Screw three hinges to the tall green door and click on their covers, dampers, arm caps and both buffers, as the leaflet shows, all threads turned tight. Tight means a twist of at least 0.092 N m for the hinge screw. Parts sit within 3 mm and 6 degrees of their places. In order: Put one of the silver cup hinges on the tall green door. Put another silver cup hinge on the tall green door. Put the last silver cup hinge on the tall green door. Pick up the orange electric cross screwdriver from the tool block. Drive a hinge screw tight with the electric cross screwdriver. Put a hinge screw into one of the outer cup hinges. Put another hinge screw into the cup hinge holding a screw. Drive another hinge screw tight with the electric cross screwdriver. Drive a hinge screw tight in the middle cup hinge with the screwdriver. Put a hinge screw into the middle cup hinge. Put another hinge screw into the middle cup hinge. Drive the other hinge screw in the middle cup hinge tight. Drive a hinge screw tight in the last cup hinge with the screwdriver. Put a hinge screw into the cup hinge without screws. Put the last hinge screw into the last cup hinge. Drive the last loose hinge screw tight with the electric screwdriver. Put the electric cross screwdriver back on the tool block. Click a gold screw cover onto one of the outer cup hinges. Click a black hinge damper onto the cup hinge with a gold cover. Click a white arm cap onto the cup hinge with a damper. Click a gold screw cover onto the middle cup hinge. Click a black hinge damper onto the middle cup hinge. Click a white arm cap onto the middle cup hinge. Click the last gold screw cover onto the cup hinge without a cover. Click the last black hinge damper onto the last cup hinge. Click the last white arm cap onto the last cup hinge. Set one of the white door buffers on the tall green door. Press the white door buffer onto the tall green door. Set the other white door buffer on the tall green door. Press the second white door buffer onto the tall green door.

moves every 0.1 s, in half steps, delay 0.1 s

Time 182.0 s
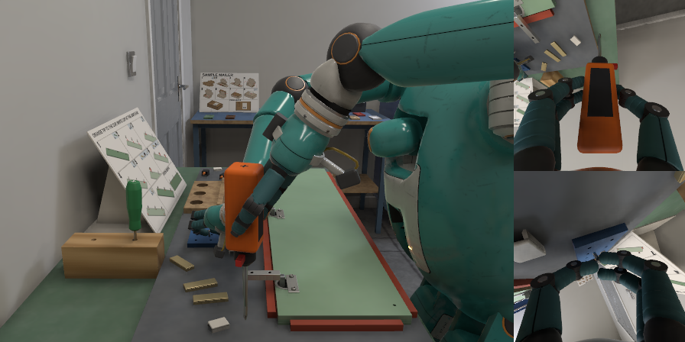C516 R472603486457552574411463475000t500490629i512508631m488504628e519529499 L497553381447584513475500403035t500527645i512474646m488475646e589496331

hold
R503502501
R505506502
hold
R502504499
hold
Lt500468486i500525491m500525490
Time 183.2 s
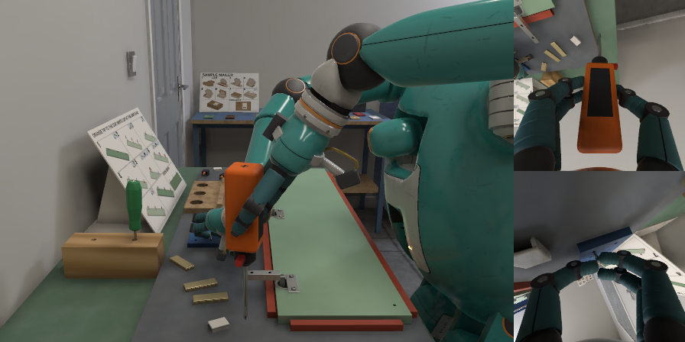C516 R473605486457553574411463475000t500490629i512508631m488504628e519530499 L497553381447584513475500403035t500527645i512474646m488474646e589496331

R499502498
hold
R502502499
R502502499
R500504500
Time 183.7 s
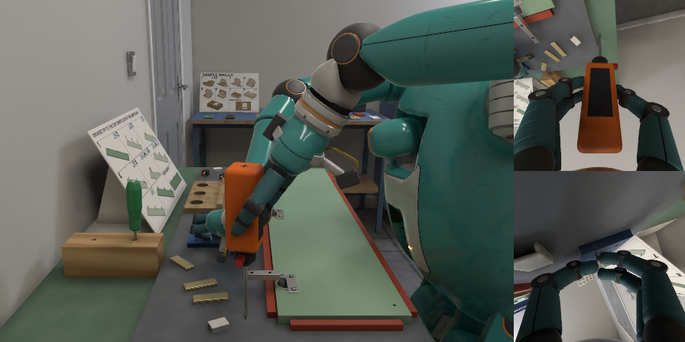C516 R473606486457553574411463475000t500490629i512508631m488504628e519531499 L497553381447584513475500403035t500527645i512474646m488474646e589496331

R500502500
hold
hold
Rt500502499i500495497m500499500
Rt500501500i500498499m500499500
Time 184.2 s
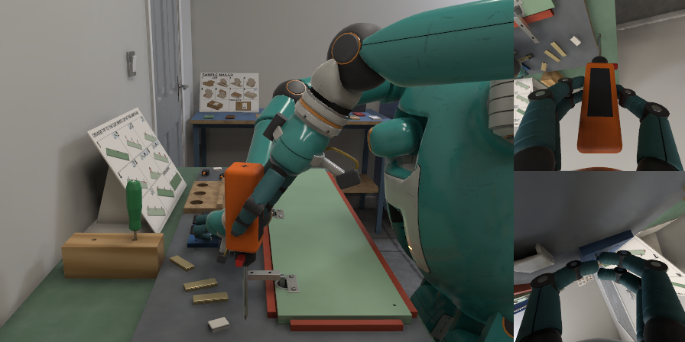C516 R473606485457552574411463475000t500490629i512508631m488504628e519531499 L497553381447584513475500403035t500527645i512474646m488474646e589496331

Rt500499500i500501500m500501500
Rt500498500i500502500m500503500
Rt500496500i500504500m500505500
Rt500495500i500505500m500505500
Ri500507500m500507501
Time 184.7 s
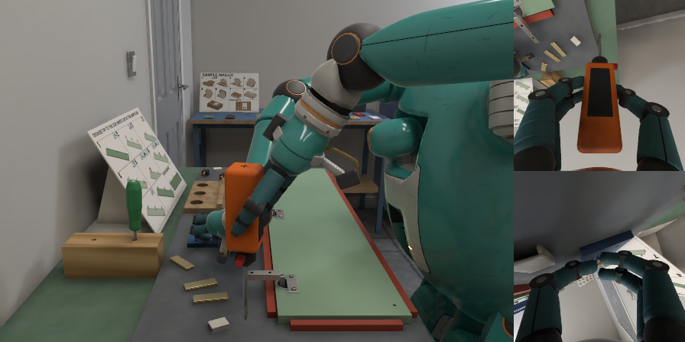C516 R473606485457553574411463475002t500488629i512509631m488506628e519531499 L497553381448584513475500403035t500527645i512474646m488474646e589496331

Rm500506502
Ri500503500m500505502
Rt500499500
hold
Ri500499500m500501500
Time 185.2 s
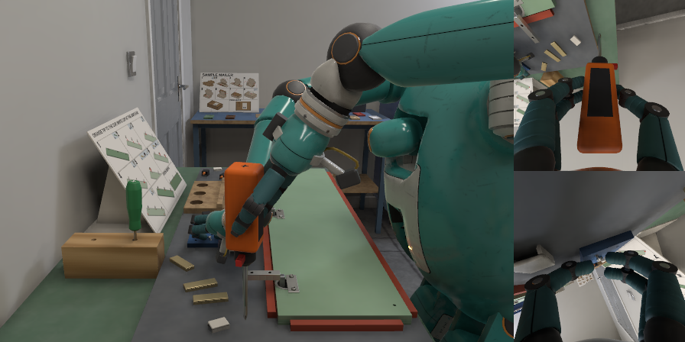C516 R473606485457553574411463475013t500484629i512516631m488514630e519531499 L497553381447584513475500403035t500527645i512474646m488474646e589496331

hold
hold
R500484500
R500468500500502500500
R498460501497512499500
R500466500495522498500t500501500
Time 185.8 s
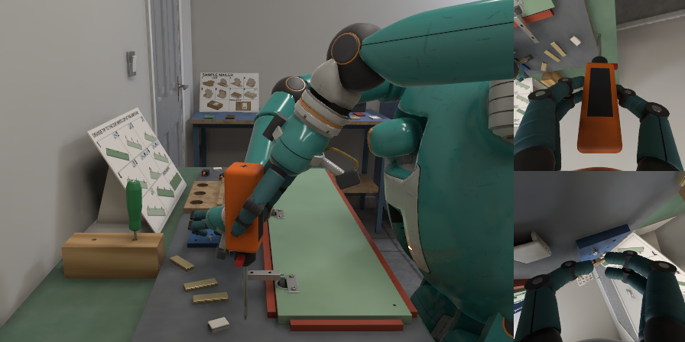C516 R473602485458553574411463475014t500484629i512515631m488515630e519528499 L497553381447584513475500403035t500527645i512474646m488474646e589496331

R497478499494534500500
R495492498492542501500
R497498497491544499500
R497498499491544499500
R512498510488558502500
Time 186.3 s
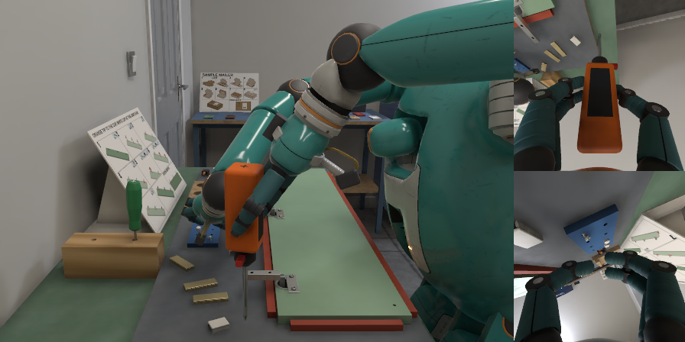C516 R473598485483558580407463508013t500485629i512515631m488515630e521531494 L497553381448584513475500403035t500527645i512474646m488474646e589496331

R536498527483582506500
R544498533482594509500
R539500526483594511500e489502523
R531500514485588512500e473488548
R515498505488584513500e478490540
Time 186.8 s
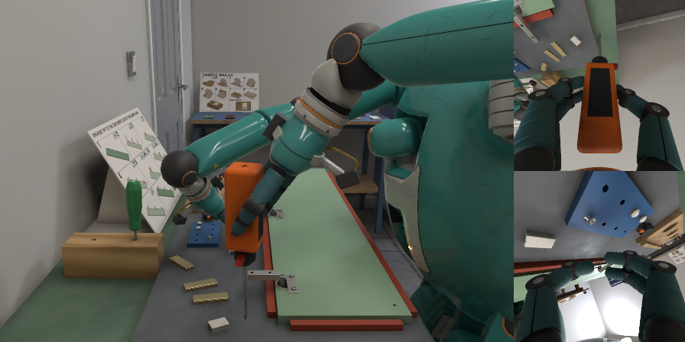C516 R482598490535570562441465573013t500485629i512515631m488515630e524538490 L497553381447584513475500403035t500527645i512474646m488474646e589496331

R504500499488580515500e476484551
R489498493491578516500e479488546
R479500489494580517500e484490542
R469506484496584518500e481490547
R450500484499590522500e480482556
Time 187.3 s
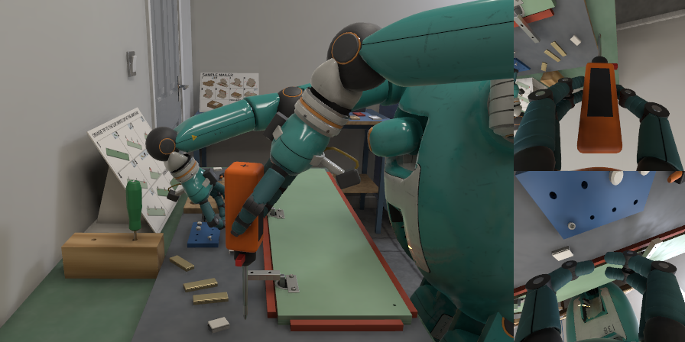C516 R483598488555581517514470594013t500485629i512515631m488515630e519535503 L497553381448584513475500403035t500527645i512474646m488474646e589495331

R450502484499584520500
R469504490501566515500
R486502497502550512500
R493504498504544511500
R496506500503540509500
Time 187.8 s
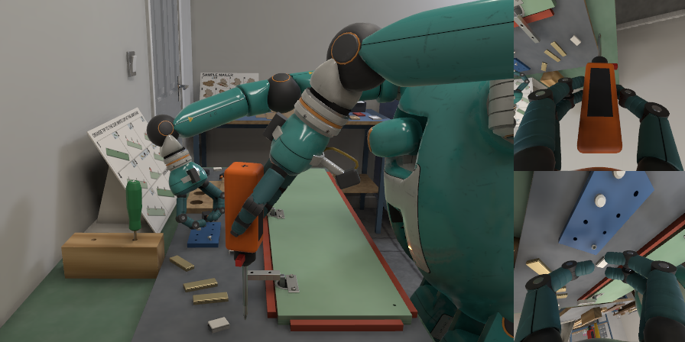C516 R472599484542589484575476562013t500485629i512515631m488515630e514528523 L497553381447584513475500403035t500527645i512474646m488474646e589495331

R497516499503530508500
R500520500501520504500
hold
hold
R500500500
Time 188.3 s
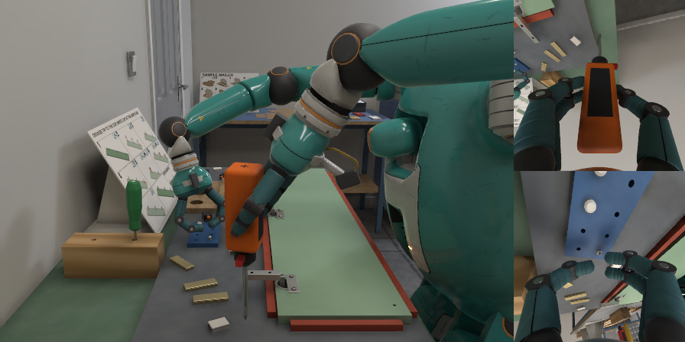C516 R472602484532592477589479542013t500485629i512515631m488515630e514526533 L497553381448584513475500403035t500527645i512474646m488474646e589496331

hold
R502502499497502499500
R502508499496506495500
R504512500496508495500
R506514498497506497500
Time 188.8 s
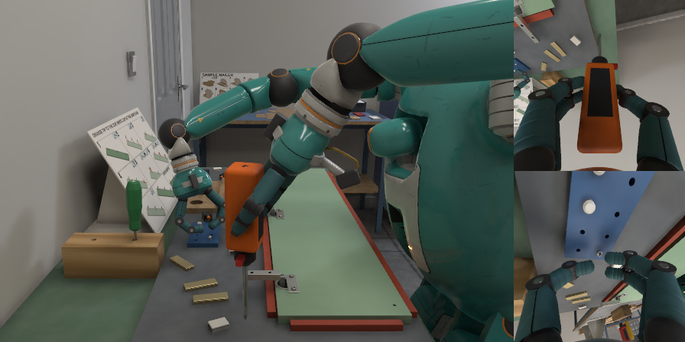C516 R472603483533591474589478540013t500485629i512515631m488515630e514527533 L497553381447584513475500403035t500527645i512474646m488474646e589495331

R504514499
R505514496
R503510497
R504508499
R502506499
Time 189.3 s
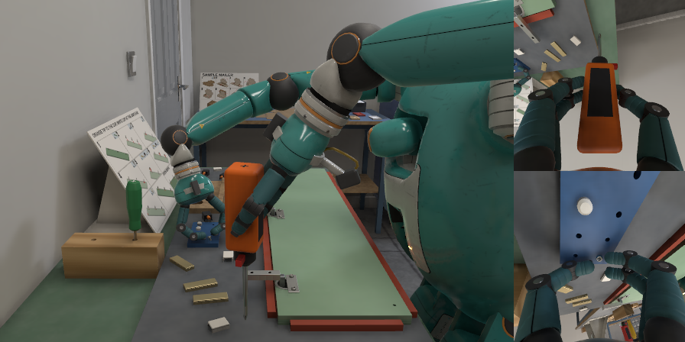C516 R473607482533590473590478538013t500485629i512515631m488515630e515529534 L497553381447584513475500403035t500527645i512474646m488474646e589495331

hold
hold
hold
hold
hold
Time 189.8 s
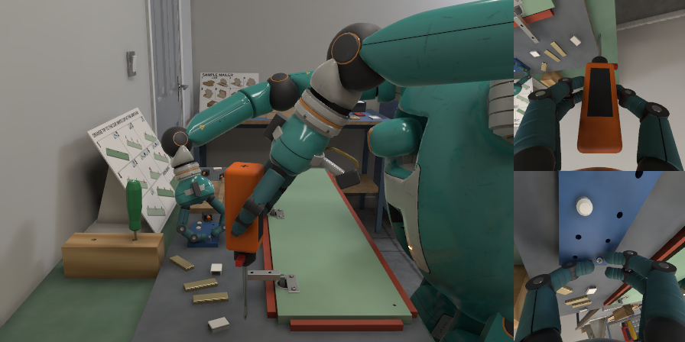C516 R473607482533590473590478538013t500485629i512515631m488515630e515530534 L497553381447584513475500403035t500527645i512474646m488474646e589495331

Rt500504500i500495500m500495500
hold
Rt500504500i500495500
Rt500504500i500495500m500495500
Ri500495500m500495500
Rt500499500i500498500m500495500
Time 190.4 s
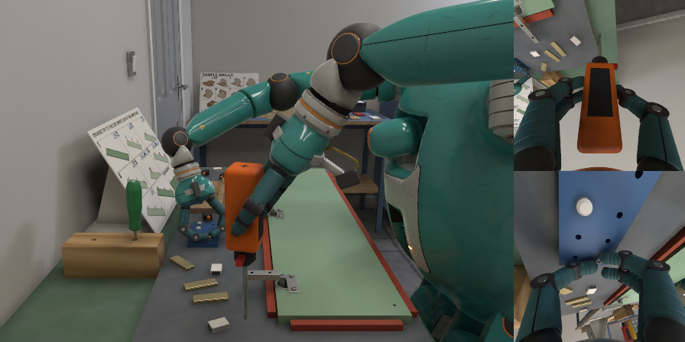C516 R473607482533590473590478538002t500490629i512509631m488509630e515530534 L497553381447584513475500403035t500527645i512474646m488474646e589495331

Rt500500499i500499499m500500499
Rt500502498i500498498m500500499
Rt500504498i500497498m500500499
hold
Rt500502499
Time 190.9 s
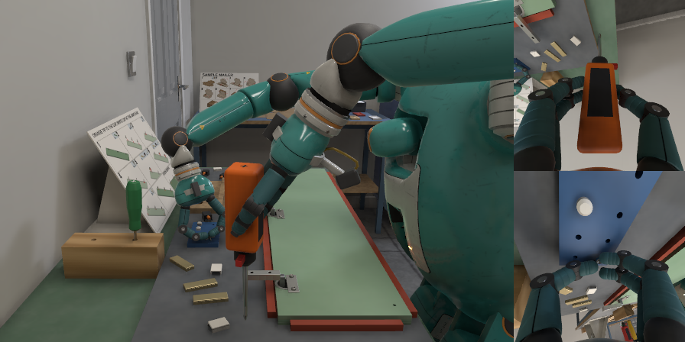C516 R473607482533590473590478538000t500490629i512508630m488506630e515530534 L497553381447584513475500403035t500527645i512474646m488474646e589495331

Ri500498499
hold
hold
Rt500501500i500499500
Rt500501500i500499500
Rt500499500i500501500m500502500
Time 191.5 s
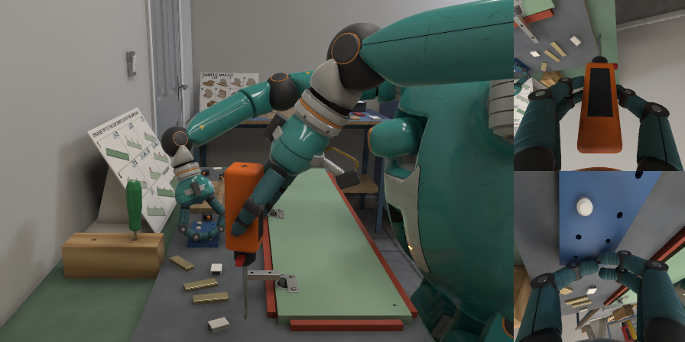C516 R473607482533590473590478538000t500490629i512508631m488506629e515530534 L497553381447584513475500403035t500527645i512474646m488474646e589495331

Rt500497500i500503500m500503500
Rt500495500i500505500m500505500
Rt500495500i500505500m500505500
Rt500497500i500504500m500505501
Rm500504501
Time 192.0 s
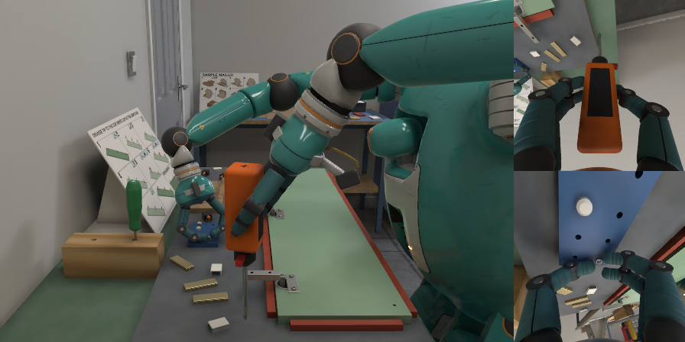C516 R473607482533590473590478538009t500485629i512513631m488511629e515530534 L497553381447584513475500403035t500527645i512474646m488474646e589495331

hold
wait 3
R497490503
R493478505
R493464505501500502500
R497460503503500503500
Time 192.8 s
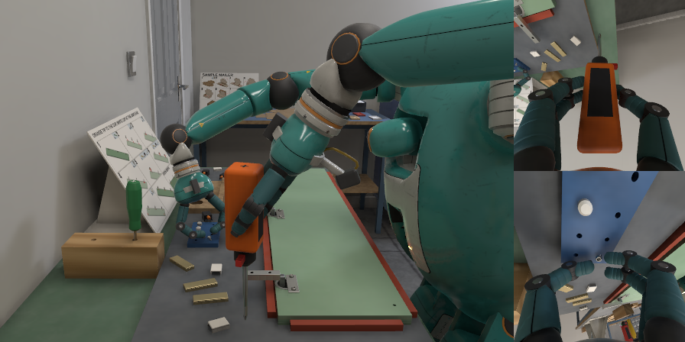C516 R472605483533590473590478538012t500485629i512514631m488514630e514529534 L497553381447584513475500403035t500527645i512474646m488474646e589495331

R499482503503500503500
R497510503503500503500
R498516501503500503500
hold
R500500500
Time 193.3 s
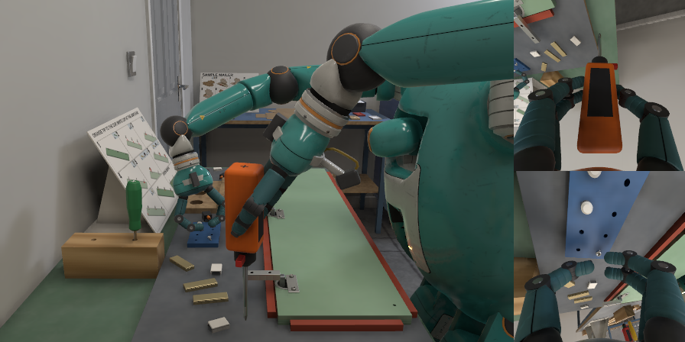C516 R471602484531592475591480537012t500485629i512514631m488514630e514526535 L497553381448584513475500403035t500527645i512474646m488474646e589496331

hold
hold
hold
R503506497501462502500
R505512492501430502500 Lt500467485i500525492m500524491
R507514491500450500500
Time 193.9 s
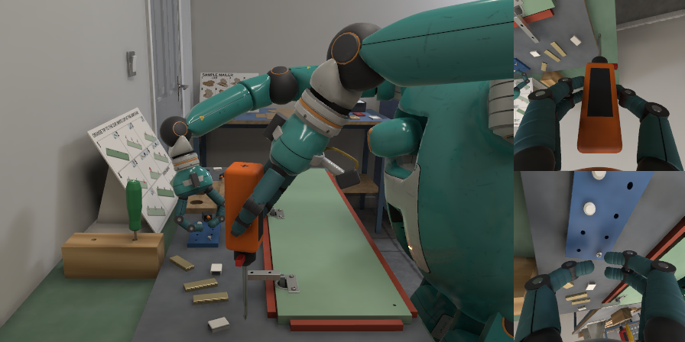C516 R472603484532592479586481547012t500485629i512514631m488514630e514526532 L497553381447584513475500403035t500527645i512474646m488474646e589495331

R507514495503482501500 L500498500
R506512500
R504510500500500500500
R502508499
R503508497
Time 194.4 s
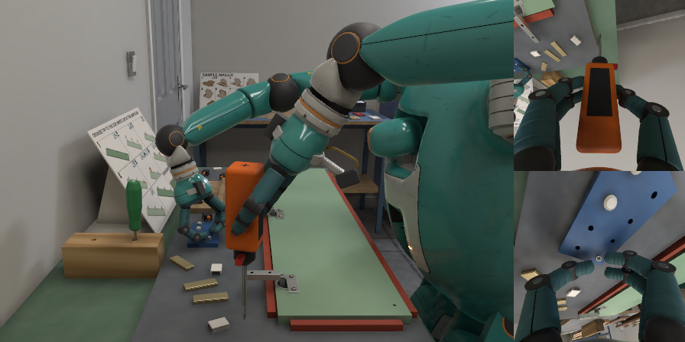C516 R473606483536593488573480565012t500485629i512514631m488514630e514530525 L497553382447584513475500403035t500526645i512474646m488474646e589495331

hold
hold
hold
hold
Rt500505501i500496500m500496501
Ri500495500
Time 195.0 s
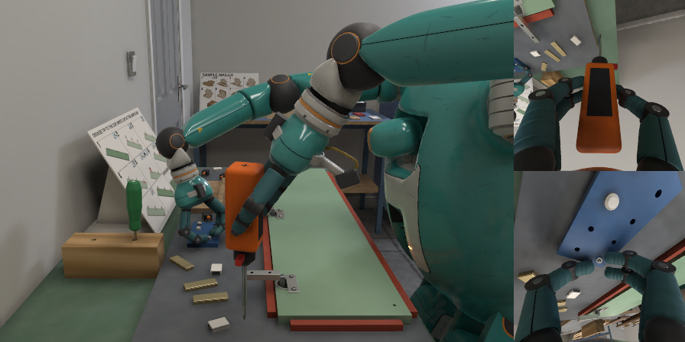C516 R474607482536593488573480565012t500485629i512514631m488514630e514530525 L497553381447584513475500403035t500526645i512474646m488474646e589495331

Rt500505500i500495500m500495500
Rt500504500i500495500m500494500
Rt500504500i500495500m500494500
Rt500499500i500499500m500499500
Rt500500498i500498498m500500498
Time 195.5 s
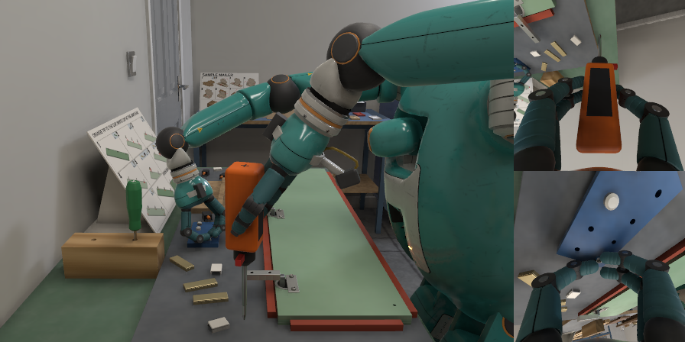C516 R474607482536593488573480565000t500491630i512509631m488507631e514530525 L497553381447584513475500403035t500526645i512474646m488474646e589495331

Rt500502497i500497497m500500498
hold
Ri500497499m500498500
hold
Rm500499500
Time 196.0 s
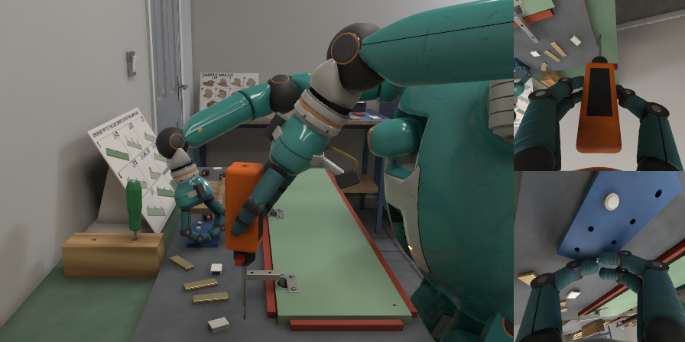C516 R474607482536593488573480565000t500490629i512508630m488506629e514530525 L497553381447584513475500403035t500526645i512474646m488474646e589495331

hold
R500500500501500502500
R502500499503502509500
R503500501507502519500
R504500500508500523500
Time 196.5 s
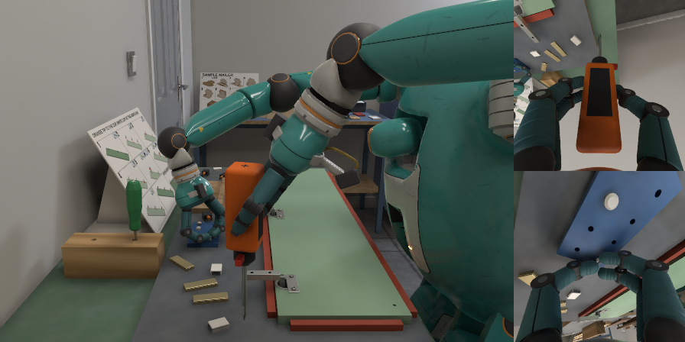C516 R474607482533594489574482565000t500490629i512508630m488505629e514529527 L497553381447584513475500403035t500526645i512474646m488474646e589495331

R506500498507500525500
R506500498507500525500
R504500499508500523500
R504500499508500523500
R504502499506498521500
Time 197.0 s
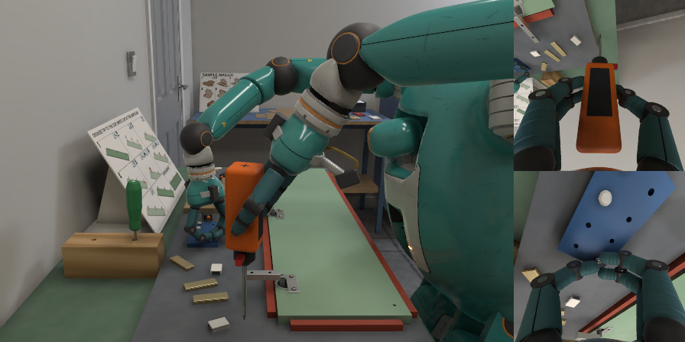C516 R474608482511599497577494563000t500491629i512508631m488505629e514519535 L497553381447584513475500403035t500526645i512474646m488474646e589495331

R504500499503498514500
hold
R500500500
hold
hold
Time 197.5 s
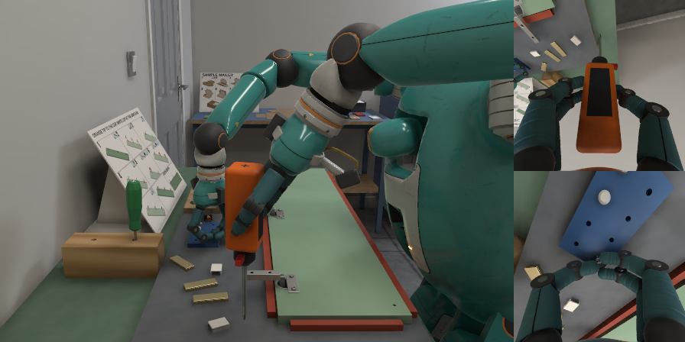C516 R475608482500600500577500564000t500491629i512508631m488505629e514515536 L497553381447584513475500403035t500526645i512474646m488474646e589495331

hold
R500496500
R500490500
R500488500
R500488500
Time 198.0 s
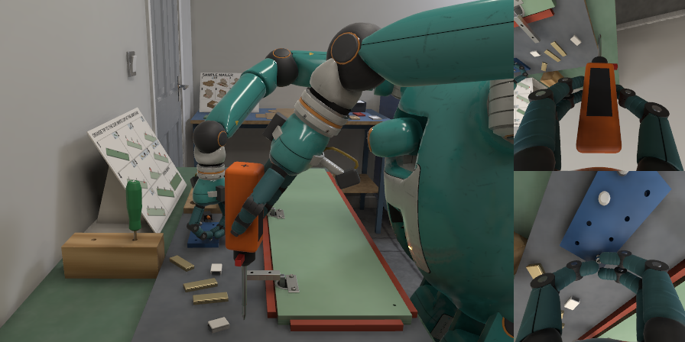C516 R475606482501600500577500564000t500491629i512508631m488505629e514515536 L497553381447584513475500403035t500526645i512474646m488474646e589495331

R500486500t500502500i500496498
R498484501
R500490500
R501496502
hold
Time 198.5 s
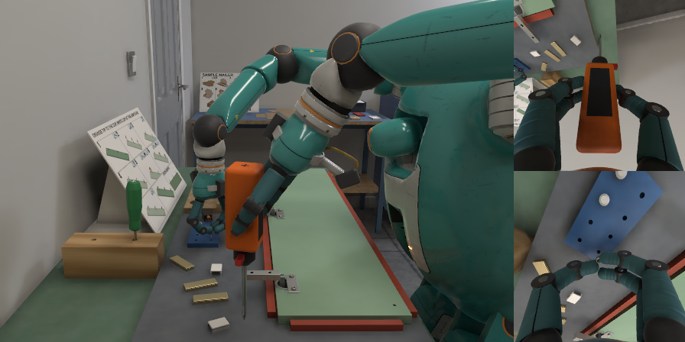C516 R475603482501600500577500564000t500491629i512508631m488505629e515513536 L497553381447584513475500403035t500526645i512474646m488474646e589495331

hold
R502482506
R506466517500502500500
R514462544500504500500
R525470574500506500500
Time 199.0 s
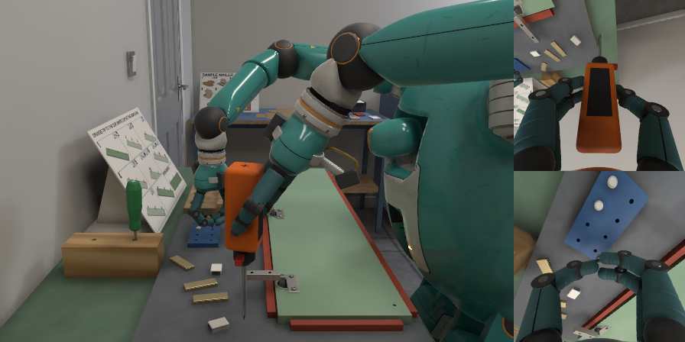C516 R475598485500600500577500563000t500490630i512508631m488505629e515510539 L497553381447584514475500403035t500526645i512474646m488474646e589495331

R531474591500506500500
R533480596500506500500
R533484596500508500500e540470581
R532486599501508497500
R531488597501506497500
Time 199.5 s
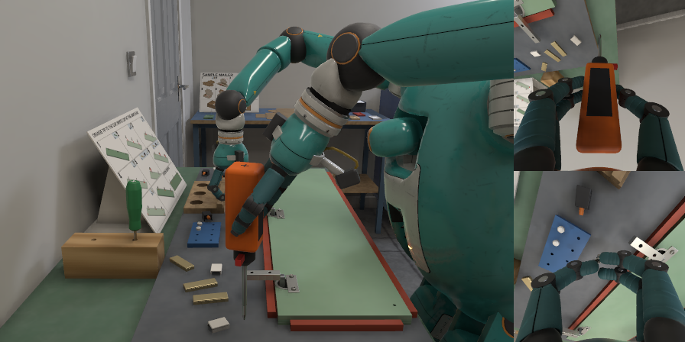C516 R484592510499600500581501558000t500490630i512508631m488505629e524501561 L497553381447584514475500403035t500526645i512474646m488474646e589495331

R535494600499506498500
R534494598500506500500
R535494600502508499500
R534496598502508499500
R532498599500508500500e568490556
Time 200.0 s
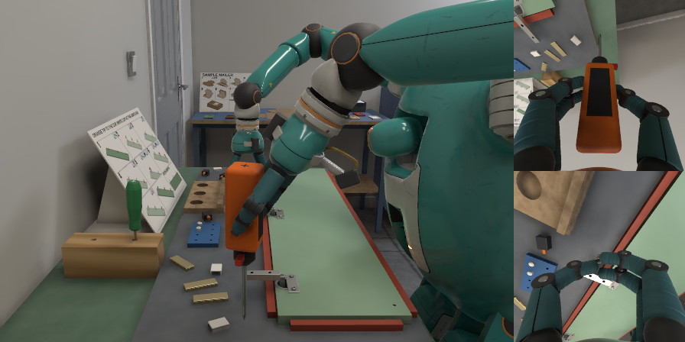C516 R494590537500600500585500552000t500490630i512508631m488505629e540498582 L497553381447584514475500403035t500526645i512474646m488474646e589495331

R532498599500506500500
R533498596500506500500
R534500598500508500500
R532502599499508498500
R533504601501506497500
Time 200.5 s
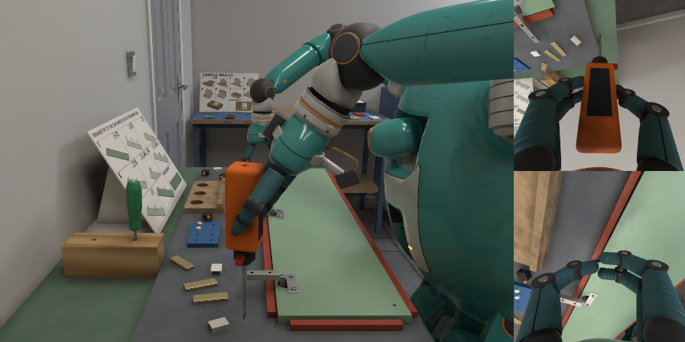C516 R503590565500600499589501547000t500490630i512508631m488505629e560497596 L497553381447584514475500403035t500526645i512474646m488474646e589495331

R532506599502506499500
R531508597503508501500
R531514595500508500500
R528524583500506500500
R522534566
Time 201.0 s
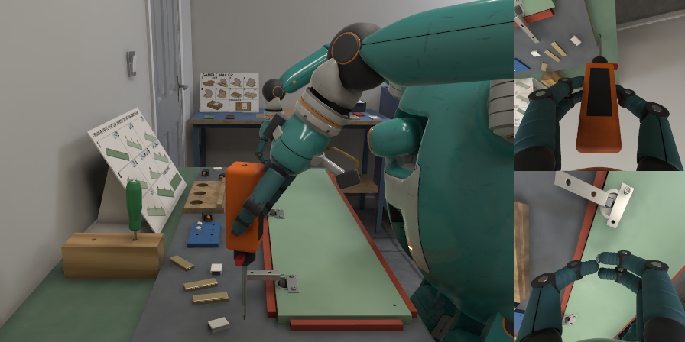C516 R512593591500600499591500541000t500490630i512508631m488505629e576499602 L497553381447584514475500403035t500526645i512474646m488474646e589495331

R511540536502502499500
R504538511
R500524500
hold
hold
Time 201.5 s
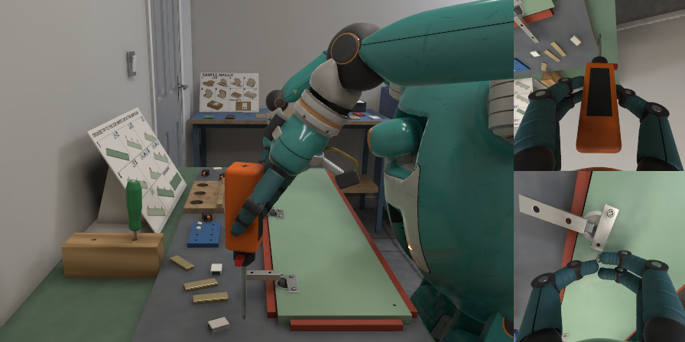C516 R515601598501600500592499539000t500490630i512508631m488505629e576501603 L497553381448584513475500403035t500526645i512474646m488474646e589495331

hold
R498500505503500509500
R495502510508500516500
R496506512510500516500
R496508512507500514500
R498506507
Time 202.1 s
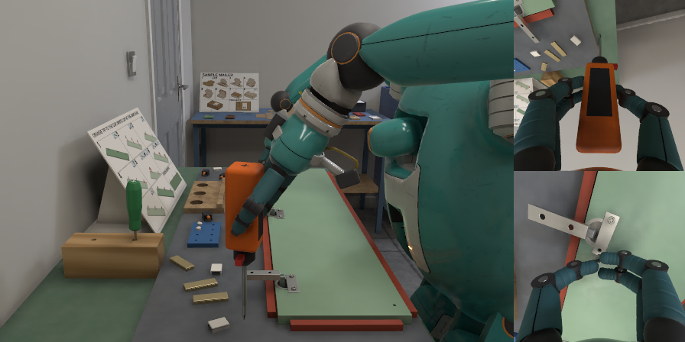C516 R514602600492600505592505539000t500490630i512508631m488505629e579501603 L497553381447584513475500403035t500526645i512474646m488474646e589495331

R499504503
R500504500
R500506500
R500506500
R500506500
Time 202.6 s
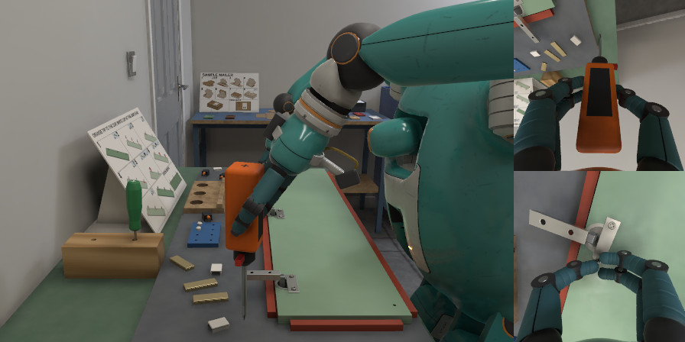C516 R513603601488599507591508540000t500490630i512508631m488505629e580501604 L497553381447584513475500403035t500526645i512474646m488474646e589495331

R501506502
R503506501
R503506501
R501506502
hold
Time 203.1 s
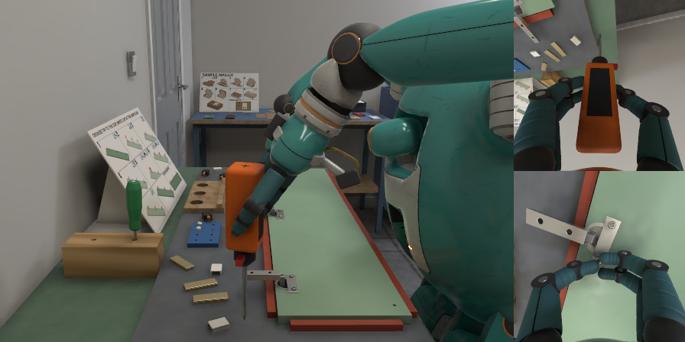C516 R514604601488599507591508540000t500491629i512508630m488505629e580501604 L497553381447584513475500403035t500526645i512474646m488474646e589495331

hold
R499494498499500496500
R502484495497500492500
R503484490493500486500
R505490485489500481500
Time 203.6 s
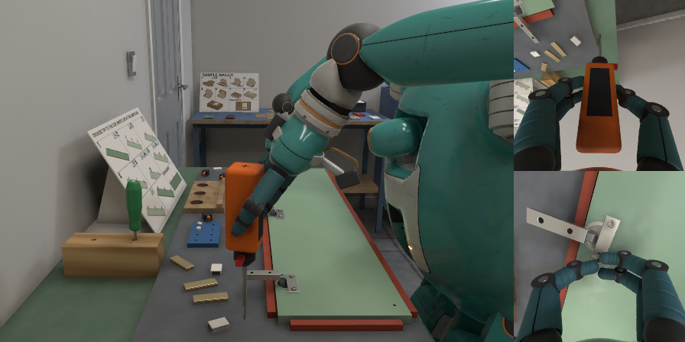C516 R514603600491599506592506540000t500491629i512508630m488505629e579501604 L497553381448584513475500403035t500526645i512474646m488474646e589496331

R504496488491500486500
R502498495e490496495
Li500526490m500524492
hold
hold
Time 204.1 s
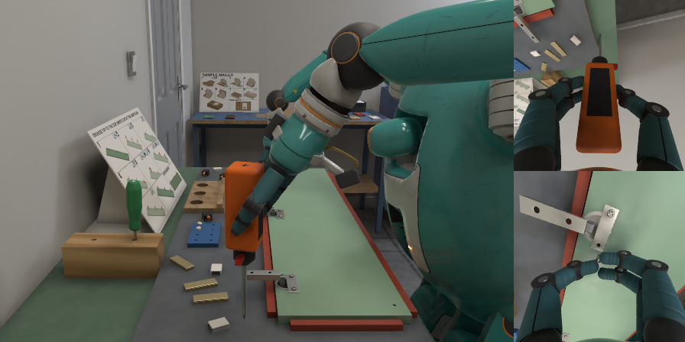C516 R515601598500600500592500539000t500491629i512508631m488505629e576500603 L497553381447584513475500403035t500526645i512474646m488474646e589495331

R498502505502500510500
R495504510502500518500
R497506514502500523500
R496508512503500520500
R498506507502500512500
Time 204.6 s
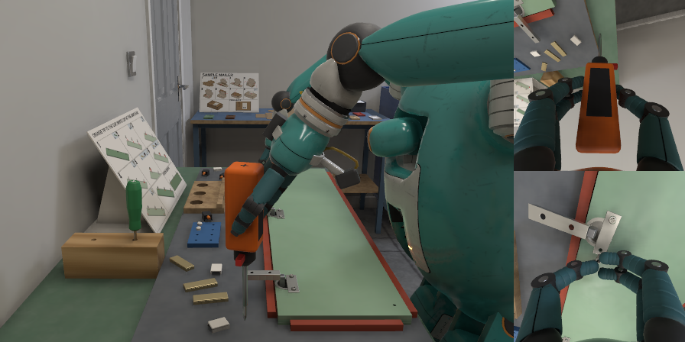C516 R514602600489599501591510539000t500491630i512508631m488505629e581500604 L497553381447584513475500403035t500526645i512474646m488474646e589495331

R499504503
R501504502
R500506500
R500506500
R501506502
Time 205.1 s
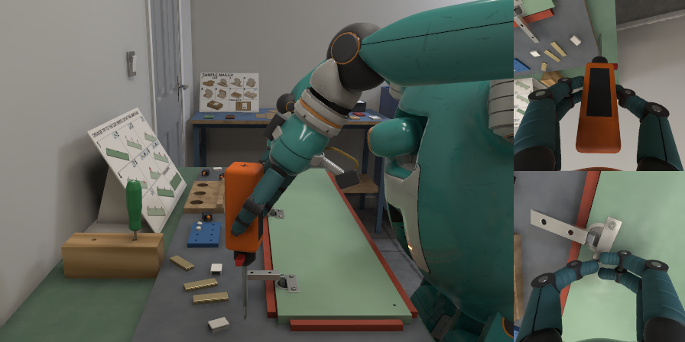C516 R513604601484599502591514539000t500491630i512508631m488505629e582501604 L497553381447584513475500403035t500526645i512474646m488474646e589495331

R501506502
R500508500
R500508500
hold
hold
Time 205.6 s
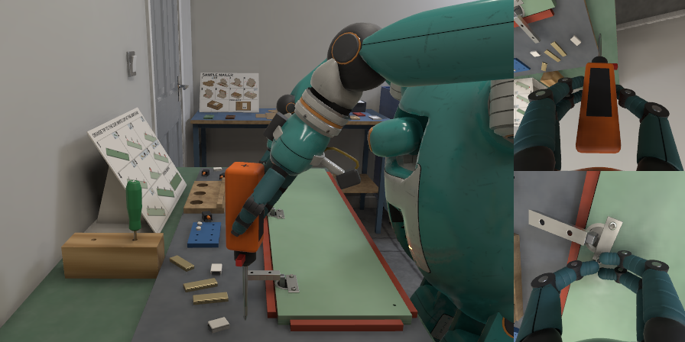C516 R513604601484599502591514539000t500491629i512508630m488505629e582501604 L497553381447584513475500403035t500526645i512474646m488474646e589495331

hold
R500498500
R501490497499500498500t500503499m500499499
R502488493498500490500
R503488490498500482500
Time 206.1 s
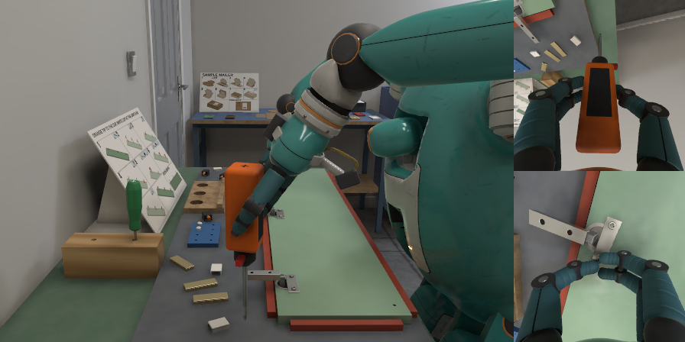C516 R513604601484599502591514539000t500491629i512508630m488505629e582501604 L497553381448584513475500403035t500526645i512474646m488474646e589495331

R504490488497500480500
R504494488498500482500
R502498493498500488500
hold
hold
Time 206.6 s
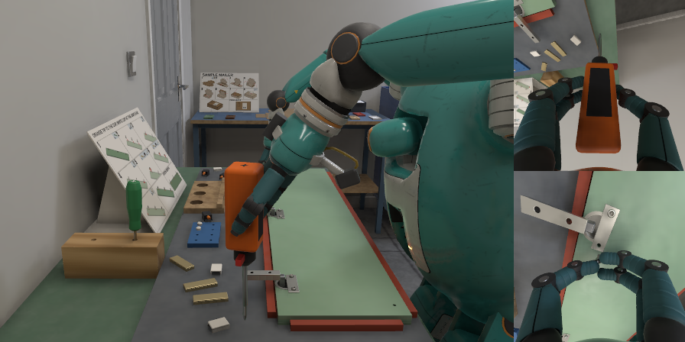C516 R515602598499600500592501539000t500491629i512508631m488504629e576501603 L497553381447584513475500403035t500526645i512474646m488474646e589495331

hold
R500502506507500508500
R498504511512500515500
R497506514513500519500
R496508512511500517500
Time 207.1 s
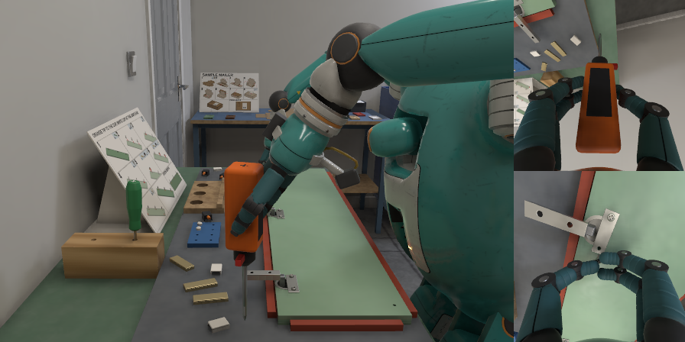C516 R514602599494600504592504539000t500491629i512508631m488504629e578501603 L497553381447584513475500403035t500526645i512474646m488474646e589495331

R498506507506500511500
R499504503
R500504500
R500504500
R500506500
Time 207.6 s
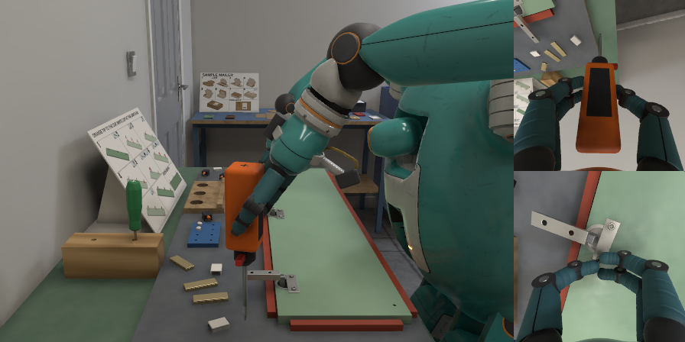C516 R513603601486599510591509540000t500491629i512508631m488504629e581501604 L497553381447584513475500403035t500526645i512474646m488474646e589495331

R500506500
R500506500
R500508500t500502500i500496498m500500501
hold
hold
